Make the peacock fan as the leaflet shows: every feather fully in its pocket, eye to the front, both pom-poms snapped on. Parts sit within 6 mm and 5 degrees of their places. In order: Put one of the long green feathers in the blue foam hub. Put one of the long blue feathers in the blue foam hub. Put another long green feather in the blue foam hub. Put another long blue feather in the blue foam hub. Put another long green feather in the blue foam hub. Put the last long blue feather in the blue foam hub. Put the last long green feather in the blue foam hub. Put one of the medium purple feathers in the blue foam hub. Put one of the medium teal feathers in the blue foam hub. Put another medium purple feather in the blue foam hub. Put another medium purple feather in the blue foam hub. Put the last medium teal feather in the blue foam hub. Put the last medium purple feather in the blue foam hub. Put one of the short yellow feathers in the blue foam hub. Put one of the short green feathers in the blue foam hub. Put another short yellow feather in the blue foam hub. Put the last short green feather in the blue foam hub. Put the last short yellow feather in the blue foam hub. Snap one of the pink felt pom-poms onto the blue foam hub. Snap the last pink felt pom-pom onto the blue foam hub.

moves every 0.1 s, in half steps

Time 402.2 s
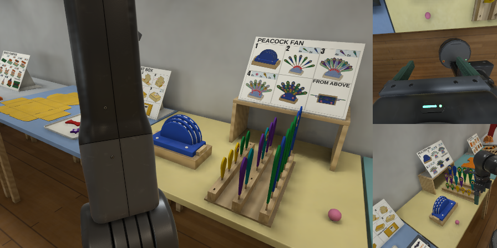C523 R450551423500600500586500450110e470466337

R501498497
R501494497
R502482499e500482500
R502466499e501464502
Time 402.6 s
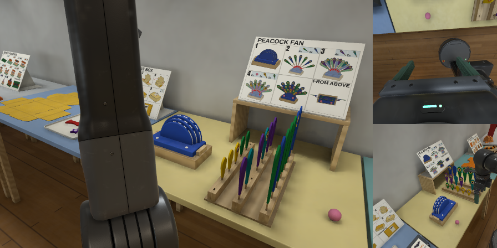C523 R450548424500600500586500450110e470465337

R501454497e500456500
R501446497e501458497
R501450497e501458497
R501456497e500458500
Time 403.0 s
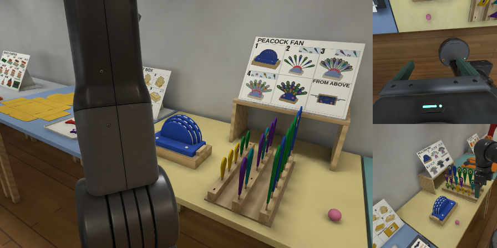C523 R450537423500600500586500450110e470455336

R502460499e500458500
R502458499e500458500
R501462497e500458500
R501472497e499460503
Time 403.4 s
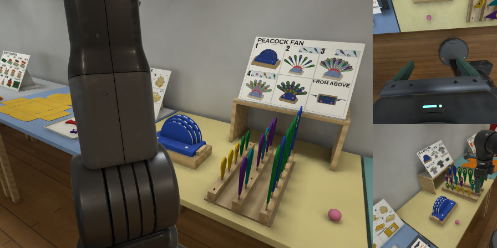C523 R450529423500600500586500450110e470446337

R501486497
hold
hold
hold
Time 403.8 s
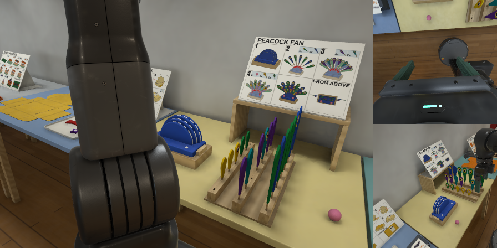C523 R450528423500600500586500450110e470443337

R502498499
hold
B503504500
B508512499
B514522499
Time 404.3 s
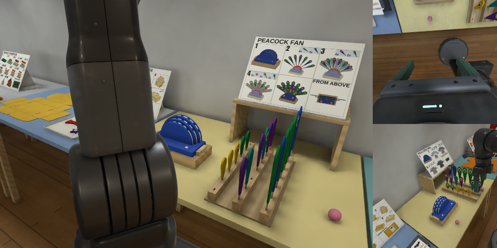C523 R449528426500600500586500450110e469443339

B520530498
B525537498
B529543498
B532549498
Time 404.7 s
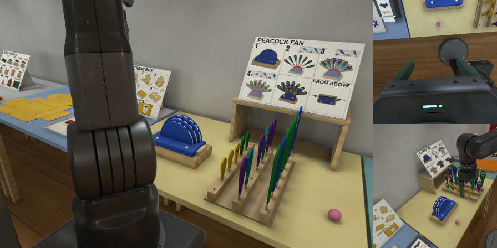C523 R440528445500600500586500449110e461443356

B535552497
B536555497
B537556497
B537556497
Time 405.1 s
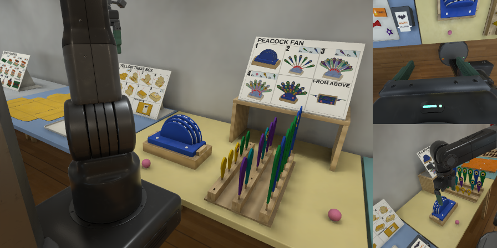C523 R429528472500600500586500448110e449443382

B536553497
B533550497
B530546497
B527540498
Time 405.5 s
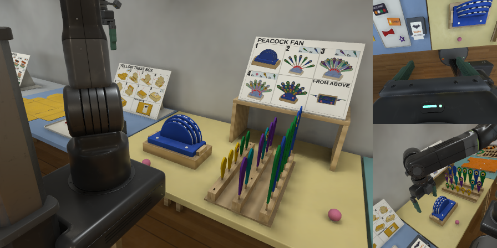C523 R419528495500600500585500448110e438443406

B522533499
B517525499
B511517499
B506508499
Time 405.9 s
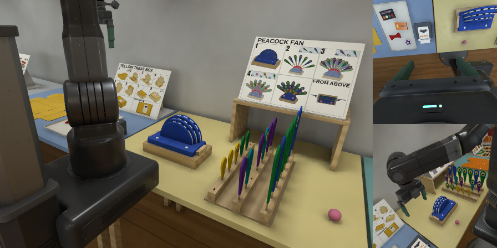C523 R415528506500600500585500447110e433443418

hold
R501498496
hold
hold
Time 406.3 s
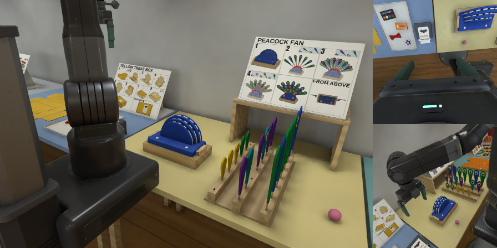C523 R415528506500600500585500447110e432443419

hold
hold
R522504483
R544510467
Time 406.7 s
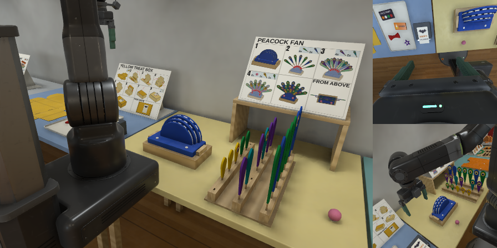C523 R417529504500600500585500447110e433443418

R566514450
R582518439
R591520434
R593522434
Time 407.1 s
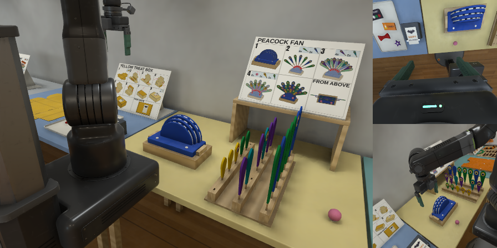C523 R435533491499600500585501447110e439441407

R594524431
R594524431
R594524431
R592524432
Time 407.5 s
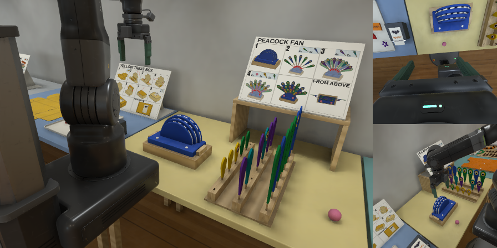C523 R455539477499600500585501447110e441441395

R591524430
R591526430
R592526432
R592526432
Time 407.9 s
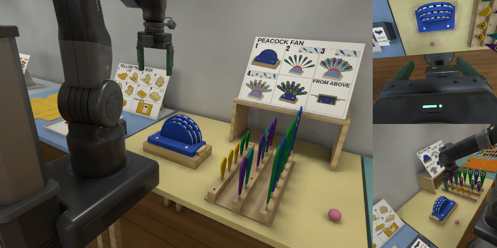C523 R475544462499600501585501447110e439441390

R593526429
R593526429501500496460
R591526430503500495460
R591526430501500496460
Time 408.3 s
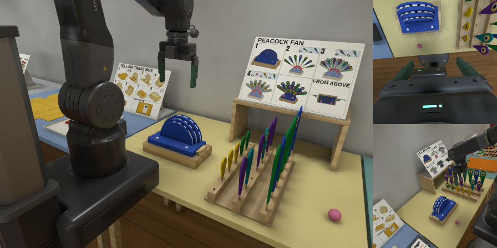C523 R495550447500600503585501447110e438441392

R591526428501500497500
R591524428501500497460
R590524426501500496460
R590524426501500496460
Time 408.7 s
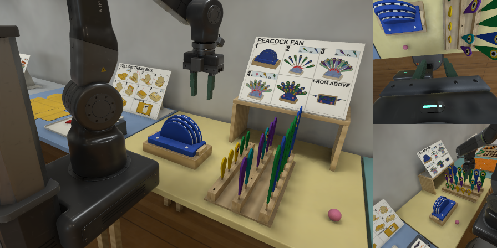C523 R514556431501600504585501447033e444441399

R590524426503500495500
R590524426
R590524426501500496500
R588524427501500497500
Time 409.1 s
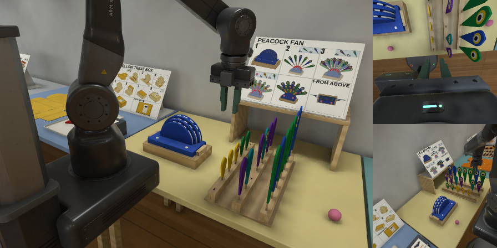C523 R534561415503600507585501447024e459442404

R588526427501500497500
R588526427503500495500
R586528427
R581530431501500497500
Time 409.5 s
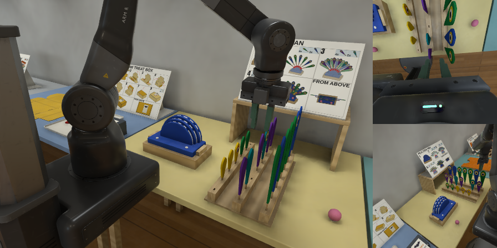C523 R552567400505599509585501447024e477447402

R568534443501500497500
R552536457501500497500
R528540477501500497500
R510542493
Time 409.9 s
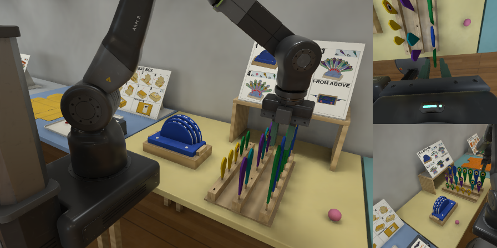C523 R562576392506599511585501448024e491453399

R502540499
R498532501
R498518501
hold
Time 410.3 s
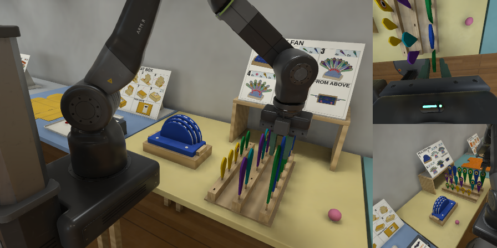C523 R562581392506599511585501447024e496456399

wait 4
R496498499
hold
hold
hold
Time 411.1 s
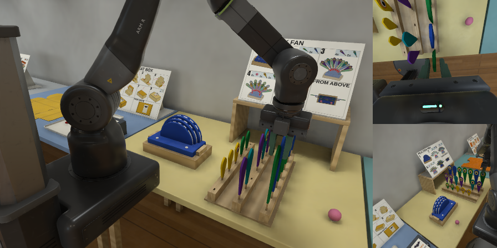C523 R562581392506599511585500447024e496455399

R497498503
R497498503500500500476
R496498501
hold
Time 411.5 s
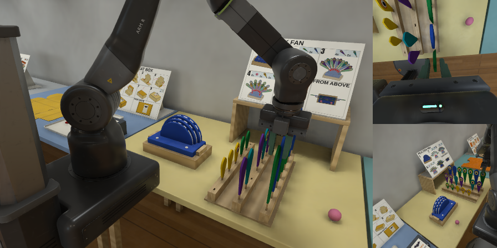C523 R562581392506599511585500447024e496455399

hold
hold
hold
R498496501
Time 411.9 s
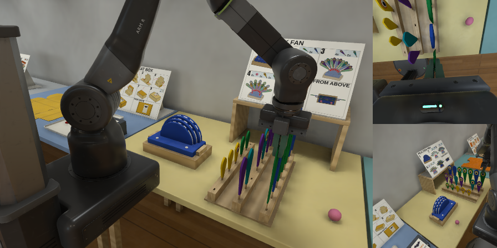C523 R562581392506599511585500447003e496455399

R498474501
R498450501
R496432501499500498500
R491422505497498497500
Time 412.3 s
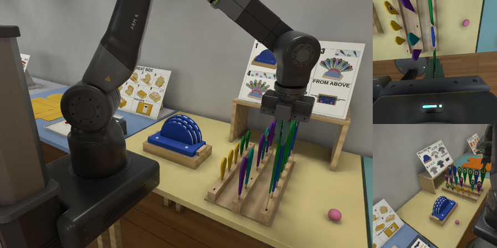C523 R561570392507599510585499448003e489452399

R475416520490492488500
R456416539483486480500
R440424556478480475500
R432436563476474476500
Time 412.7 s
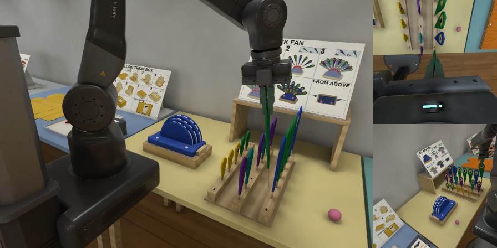C523 R551553401521598498589480460003e466444402

R430448570475472479500
R429456574475472479500
R428462579475474480500
R426468579474476483500
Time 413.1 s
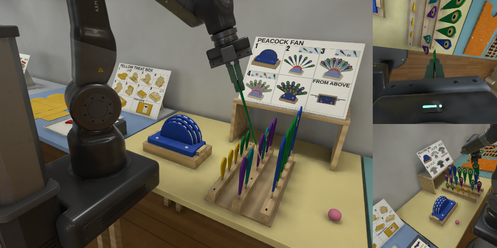C523 R535543418538591485590460484003e443441398

R427472581472478485500
R428476585473478487500
R429482587474478489500
R431486588474480489500
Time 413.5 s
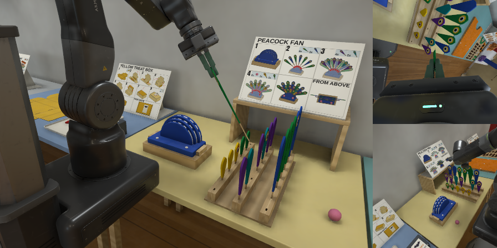C523 R519538436551582475586449509003e439441393

R432492590472482490500
R430496591470482490500
R430500591470484492500
R430502591470486492500
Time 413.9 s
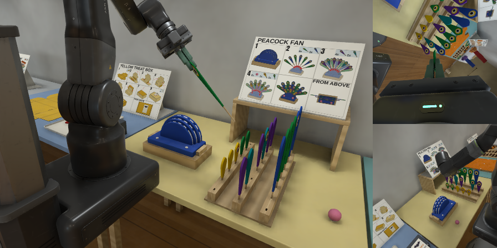C523 R504537455562571465579446531003e443441405

R430508591471486494500
R430514591472486496500
R429518589473488500500
R430524591476488503500
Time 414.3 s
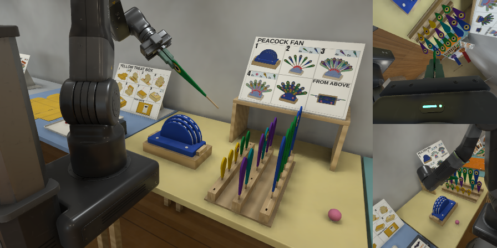C523 R488540475568561459573452549003e440445427

R429528589480486508500
R429532587483486512500
R428536585483486512500
R429540587483486512500
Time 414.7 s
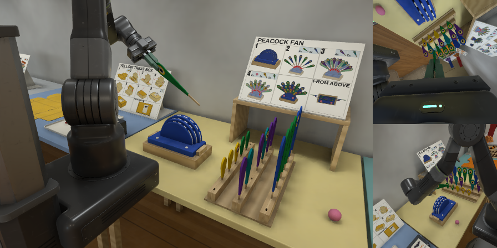C523 R472546494569560458569464563003e433452446

R430544585483486512500
R431546582483486512500
R430550578483486512500
R430552578483486514500
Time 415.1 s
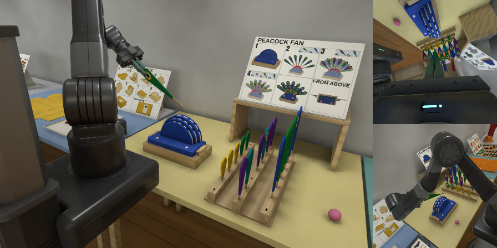C523 R456557512568559458564479574003e424465463

R431554576483484514500
R433556573483484512500
R435560568485486511500
R440562563485486511500
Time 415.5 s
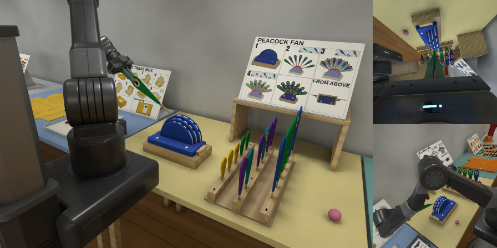C523 R441569528568560458556494582003e414481476

R453556550488490508500
R466548533494494506500
R488536514497496503500
R504524501
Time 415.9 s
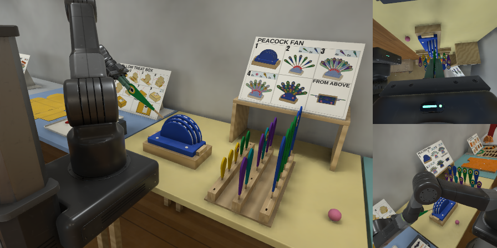C523 R435579535568560458552500585003e409493484

R507512496
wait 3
R501498497
hold
R505498494
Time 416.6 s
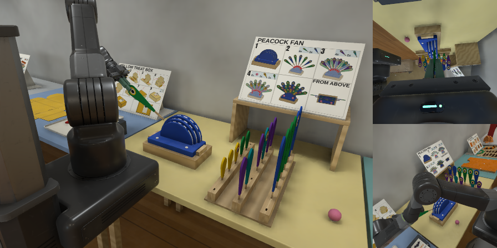C523 R436580535568560458552500585003e409494484

hold
hold
hold
R506500494501500502500
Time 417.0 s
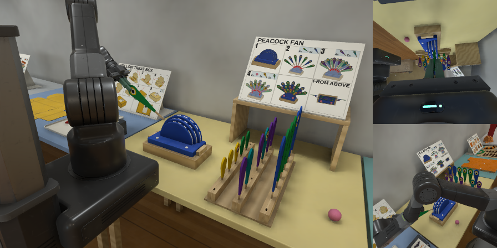C523 R436580534568560458552500585003e409493484

R514502490
R517506486501500502500
R517508486
R521512485
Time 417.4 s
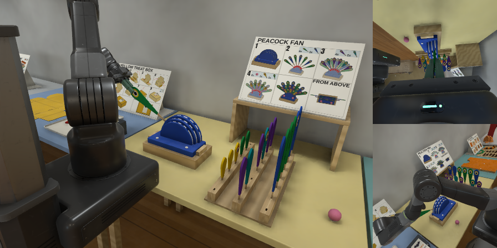C523 R440582532567561458552501585003e411492484

R526514483
R529518478
R531518478
R528516481
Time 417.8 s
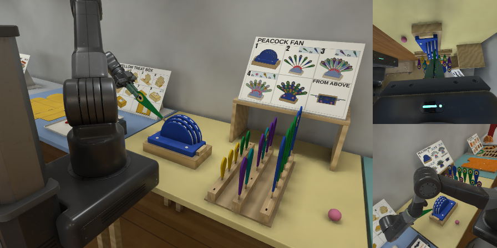C523 R446586528567561458552501585003e414491484

R521512485
R512506490
R505500494
hold
hold
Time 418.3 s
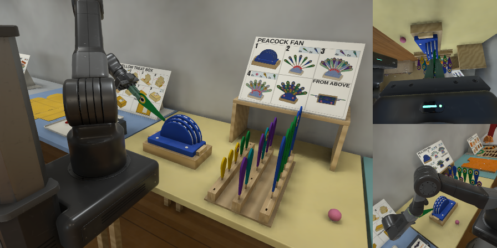C523 R448587527567561458552500585003e415490484

R501500497498500501512
hold
R501498496500500500500
R503498495
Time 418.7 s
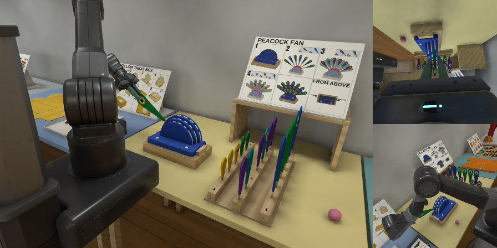C523 R448587527567561458552501585015e415490484

hold
hold
R490494503
R476484512
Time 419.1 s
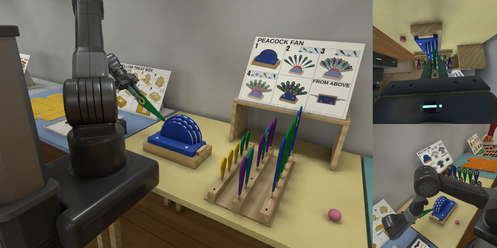C523 R448587527567561458552501585015e415490484

R475476514
R483472507502502499500
R506468494506504498500
R533462473511508495500
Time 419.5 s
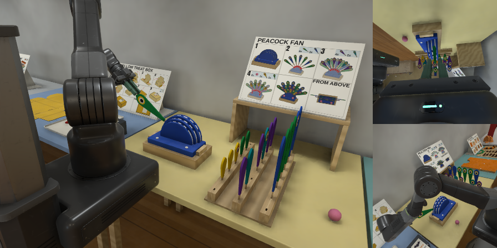C523 R445582529567561458553499584015e414488483

R557458455517512495500
R573458444522518497500
R581460437527520498500
R584466432527520500500
